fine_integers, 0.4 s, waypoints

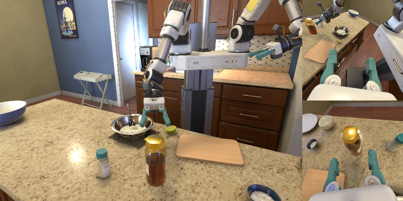R 609 -374 160, 79 -4 -61, -5 -100 0, 72. L 363 94 341, -16 -91 -38, -98 17 1, 72. Camera 1174 -409 442, -94 4 -33, 6 100 -3
60888,-37396,15979,28023,-709,13686,7200,36266,9387,34093,13400,-15880,8863,7200

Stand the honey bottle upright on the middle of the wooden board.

61502,-37452,11092,28025,-716,13683,7200,36304,9351,29593,13401,-15892,8873,7200
